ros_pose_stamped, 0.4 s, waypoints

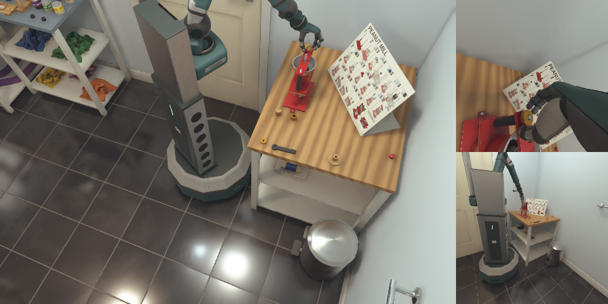R 438 -295 1006, -10 -20 -97, 93 -35 -2, 35, tips 15 22 124, 24 72 125, 6 72 125. Base. Camera -533 -1038 2125, 28 43 -86, 78 -62 -6
pose: {position: {x: 0.4382, y: -0.2950, z: 1.0065}, orientation: {x: 0.817, y: 0.565, z: -0.101, w: 0.055}}
gripper: {position: 0.0355}
thumb: {thumb_x: 0.0151, thumb_y: 0.0216, thumb_z: 0.1241}
index: {index_x: 0.0235, index_y: 0.0721, index_z: 0.1251}
middle: {middle_x: 0.0063, middle_y: 0.0721, middle_z: 0.1252}
base: {forward: 0.0000, left: 0.0000, turn_left: 0.000}

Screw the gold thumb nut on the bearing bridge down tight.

pose: {position: {x: 0.4383, y: -0.2945, z: 1.0062}, orientation: {x: 0.817, y: 0.565, z: -0.099, w: 0.054}}
gripper: {position: 0.0218}
thumb: {thumb_x: 0.0152, thumb_y: 0.0282, thumb_z: 0.1241}
index: {index_x: 0.0235, index_y: 0.0648, index_z: 0.1251}
middle: {middle_x: 0.0063, middle_y: 0.0651, middle_z: 0.1253}
base: {forward: 0.0001, left: 0.0000, turn_left: 0.001}
